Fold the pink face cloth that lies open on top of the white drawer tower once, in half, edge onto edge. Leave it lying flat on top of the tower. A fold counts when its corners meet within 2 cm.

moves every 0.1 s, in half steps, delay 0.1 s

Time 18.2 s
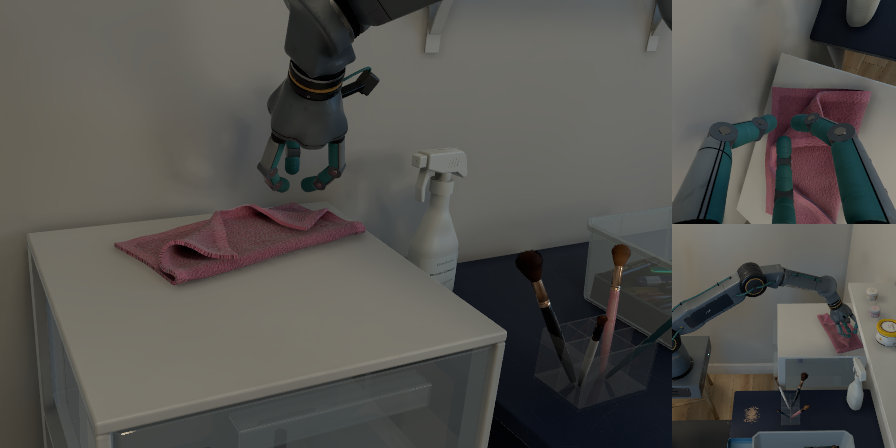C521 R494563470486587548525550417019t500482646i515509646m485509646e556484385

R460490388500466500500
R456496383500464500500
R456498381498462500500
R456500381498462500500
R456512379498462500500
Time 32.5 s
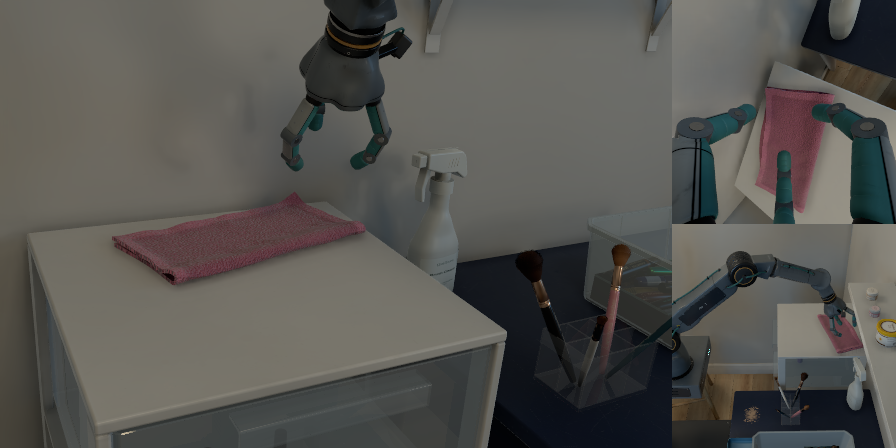C521 R505551463486589543528546415070t500457647i537521647m463521647e565471380

R535464394487496495500
R532468393487498495500
R530472391485498495500
R528474392485498495500
R525478407487498497500
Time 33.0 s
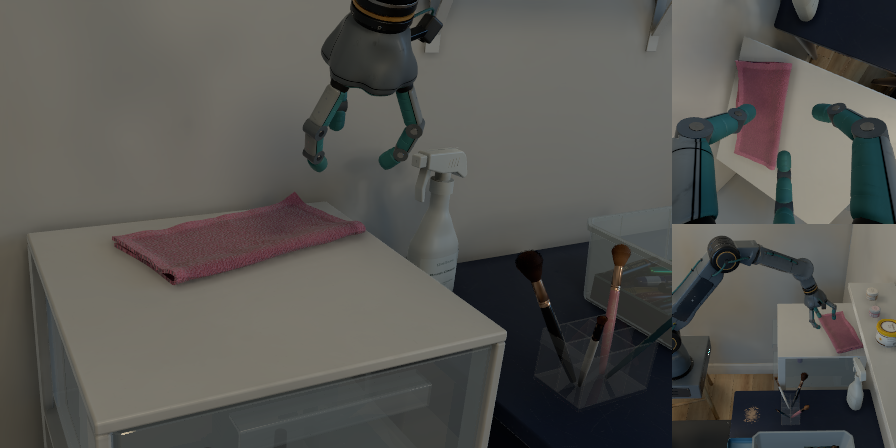C521 R511545441488593535531537412070t500457647i537521647m463522647e571457368

R519484426487498497500
R513490454
R508496478493498497500
hold
R502498498
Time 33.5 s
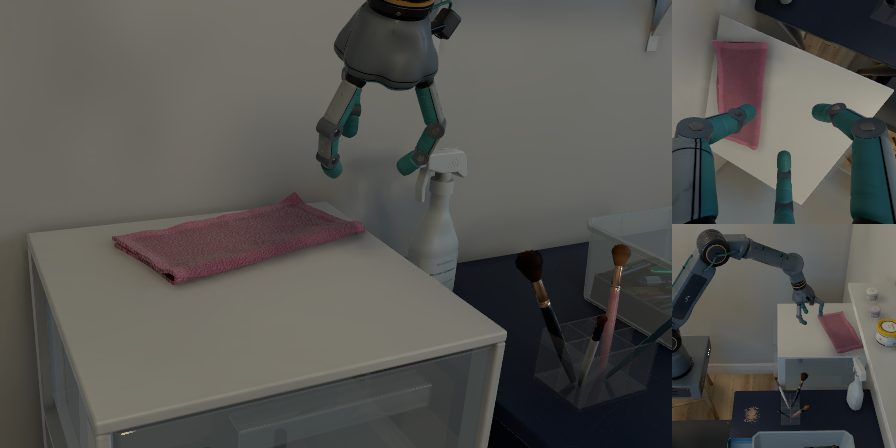C521 R514544431489595529533531411070t500457647i537521647m463522647e574453363

hold
hold
R496504517504500501500t500505500i495497500m505497500
R490510537509500502500
R481518563511500504500t500505500i495497500m505497500
R476522579511500506500t500505500i495497500m505497500
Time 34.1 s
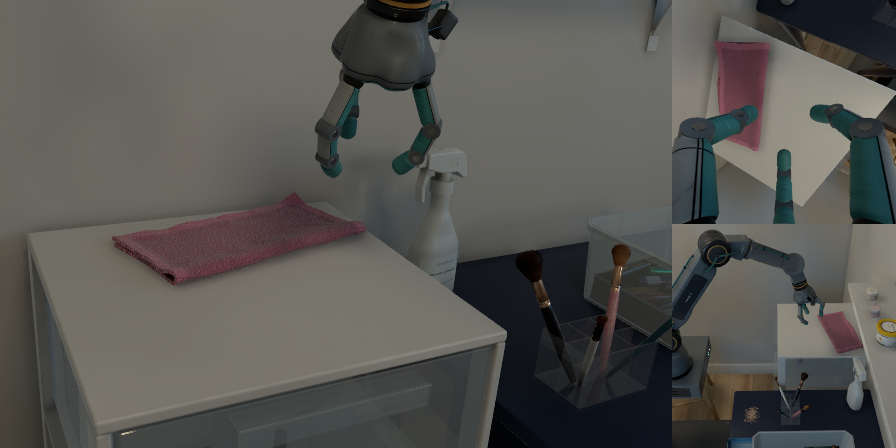C521 R512545434489594531533533412062t500461647i533519647m467519647e572456366

R474526589511500506500t500505500i495497500m505497500
R473530592513500505500t500505500i495497500m505497500
R473532594513500505500t500505500i495497500m505497500
R473534592513500505500t500505500i495497500m505497500
R473536592513500505500t500505500i495497500m505497500
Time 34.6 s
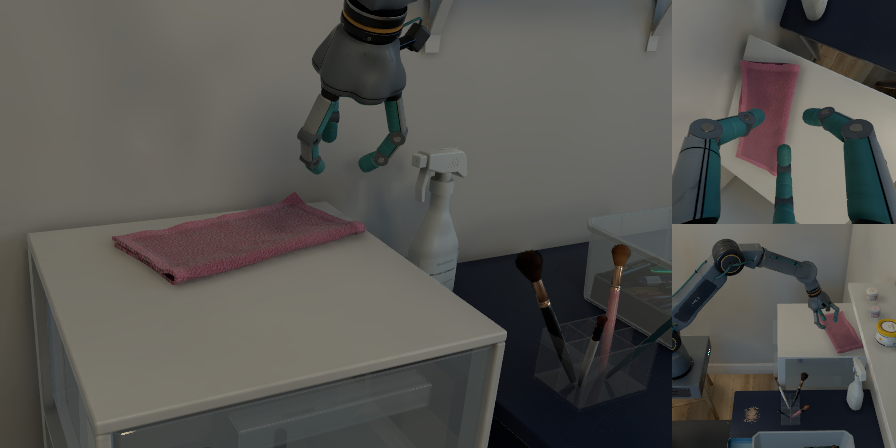C521 R506551452486591539532541415045t500469647i526515647m474515647e566466377

R472538590513500505500t500505500i495497500m505497500
R472542590513500505500t500505500i495497500m505497500
R474544589513500505500t500505500i495497500m505497500
R474548587513500505500t500505500i495497500m505497500
R474550581513500505500t500505500i495497500m505497500
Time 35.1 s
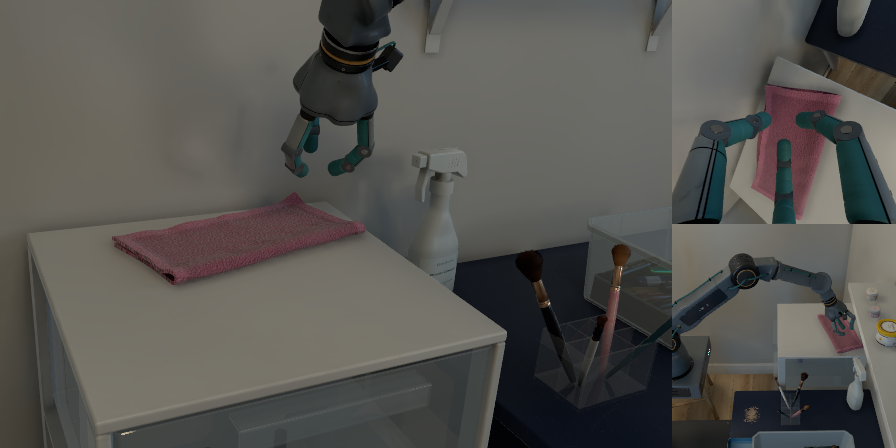C521 R500559471483587546530549418029t500477647i519511647m481511647e561482387

R480546568513500505500t500505500i495497500m505497500
R485538554513500505500t500505500i495497500m506497500
R492534539t500505500i494497500m506497500
R496532528507500503500t500505500i494497499m505497499
R500528518t500505500
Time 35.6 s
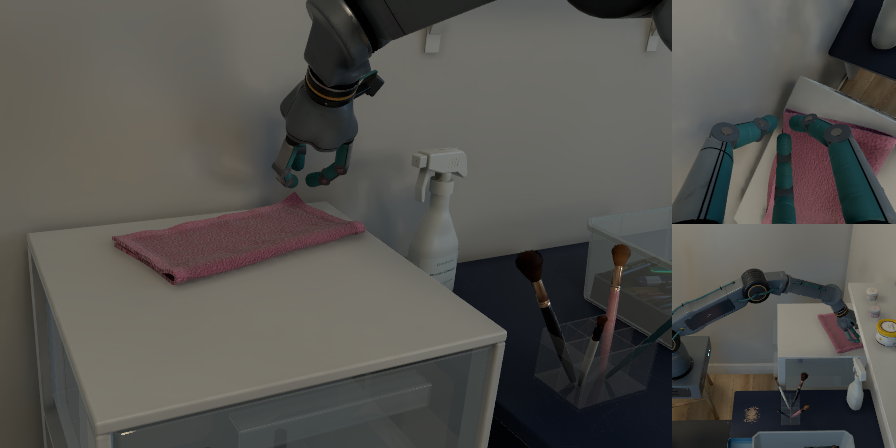C521 R496568484481583553529556422012t500485647i511507647m489507647e558495394

R501524514t500501500m502498499
R503518512t500506497i491495495m510494495
R502516510t500501500i499500500m501500500
R501512512t500507497i493496496m507496496
R501510512t500512494i486492491m514493491
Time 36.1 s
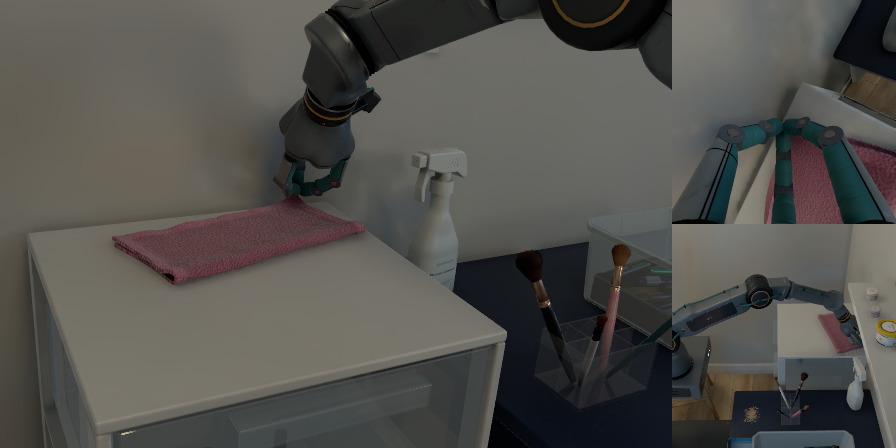C521 R496573487480582554528557423002t500490646i507504646m493503646e557499395

R503508512t500499501i501501501m499501501
R502506508t500499502
Rt500499501i502502501m498502501
R502502502
hold
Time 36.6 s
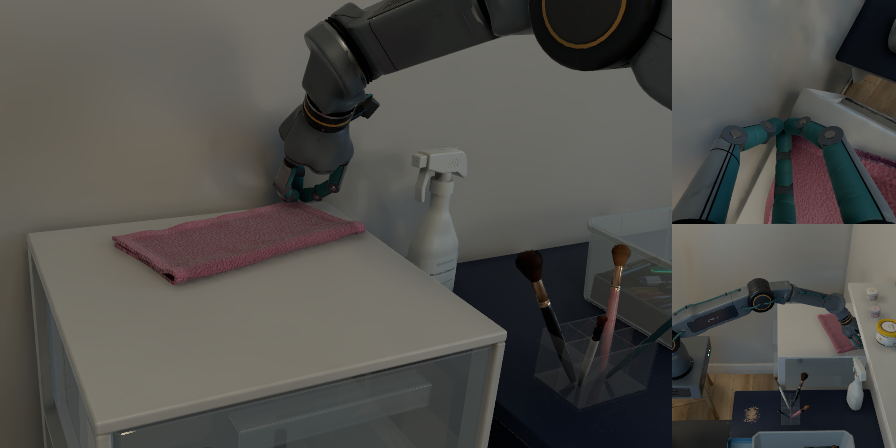C521 R496575489480582554528557423003t500491647i508505646m492504646e557502397

hold
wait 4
R502492498
R501486496
R503472493
R503460487
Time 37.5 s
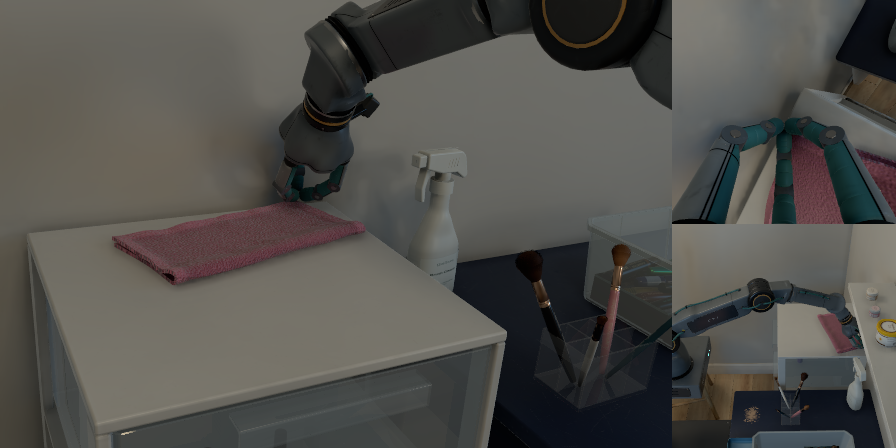C521 R496574489480582554528557423003t500491646i508505646m492505646e557501396

R503444469
R504434452
R503446456
hold
hold
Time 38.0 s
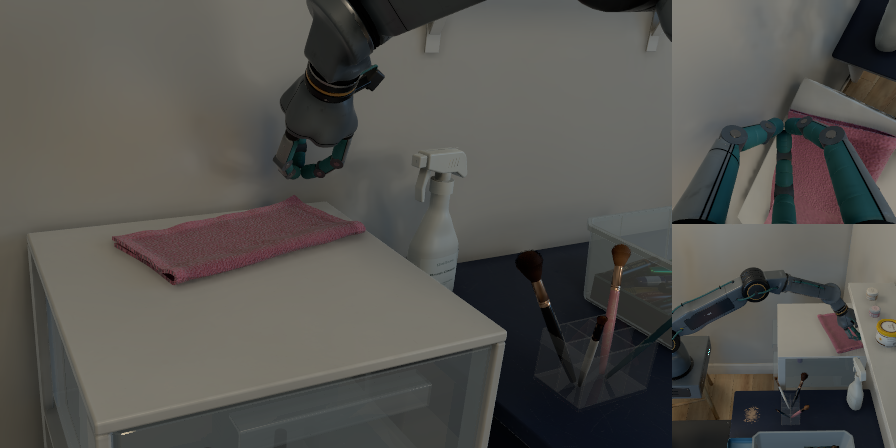C521 R496564482480582554528557423003t500491646i508505646m492505646e558490391

hold
hold
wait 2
R513484485496500499500t500488500i511506500m489506500
R524470468491500498500t500476500i521512500m479512500
R536452447487500497500t500475500i523513500m477513500
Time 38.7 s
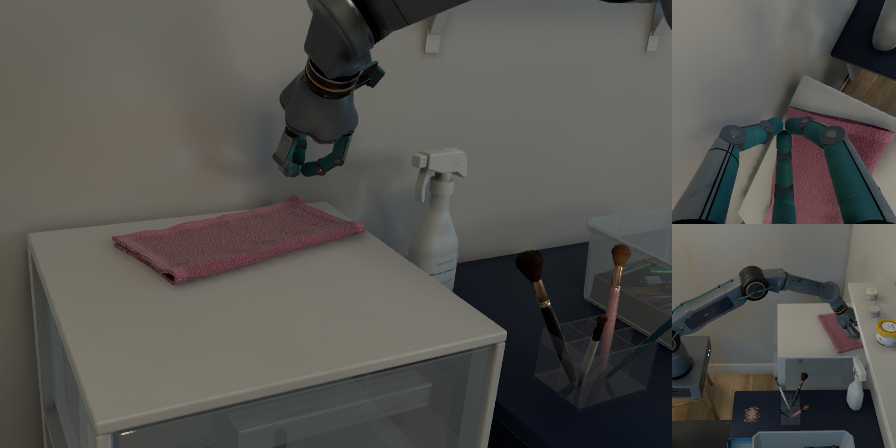C521 R497563481481583553529556423015t500484647i513508646m487508646e559487390

R544446427487500495500t500483500
R545446413487500495500
R543450403485500495500
R539454397485500495500
R537458396484500493500
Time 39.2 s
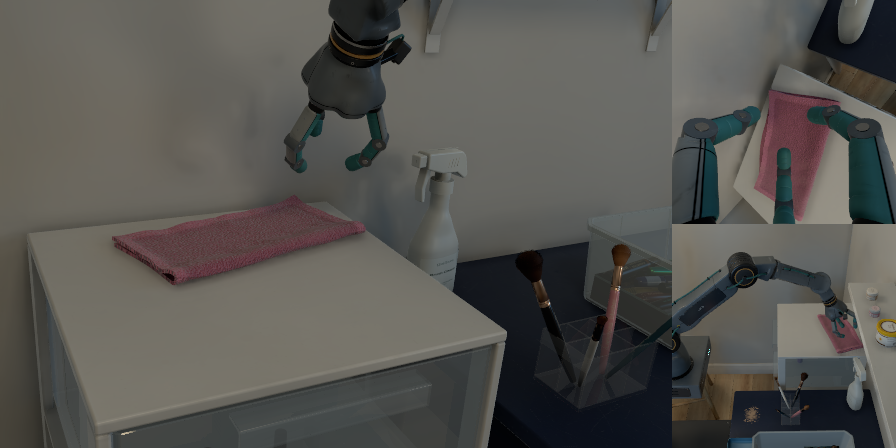C521 R505553465483588545530548418060t500462647i533519646m467519646e566470380

R532462393484500493500
R530466391484500493500
R528468390485500495500
R524470393485500495500
R521476406485500495500
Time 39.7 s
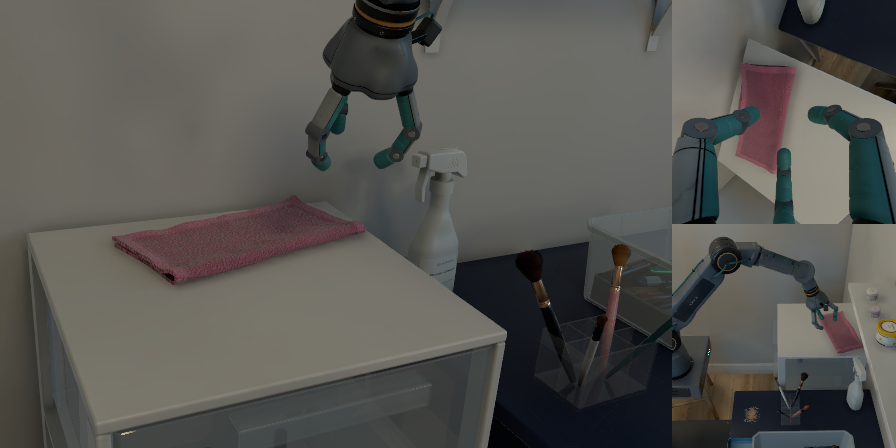C521 R511546443486592536532539413060t500462647i533519646m467519646e572457368

R517482427485500495500
R510490453
R507494476493500497500
R502496491
hold
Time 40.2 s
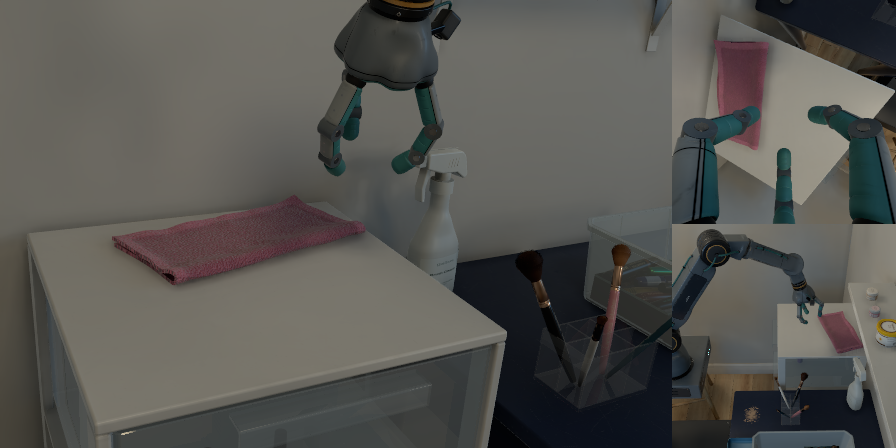C521 R513544431489595529533531411060t500462647i533519646m467519646e574453363

hold
hold
hold
hold
hold
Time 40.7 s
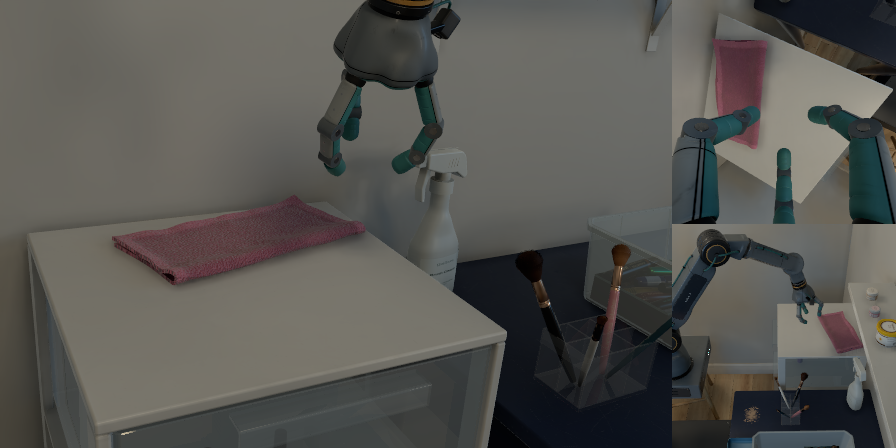C521 R513543431489595529533531411060t500462647i533519646m467519646e574453364

hold
hold
hold
hold
hold
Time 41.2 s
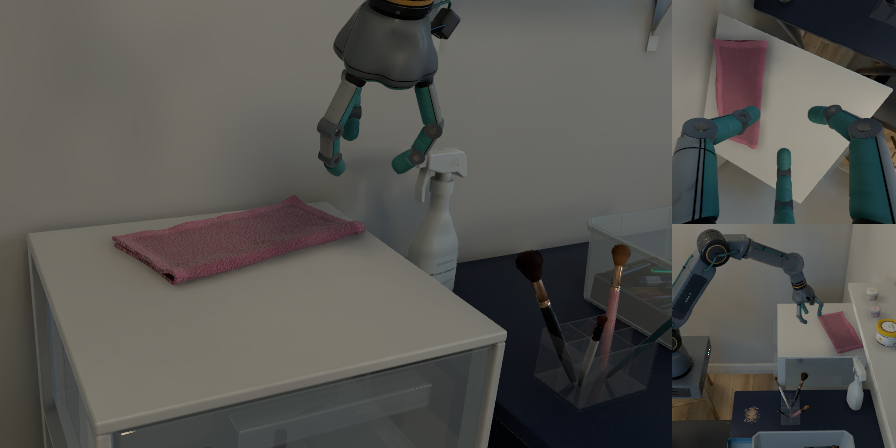C521 R513543431489595529533531411060t500462647i533519646m467519646e574453364

done
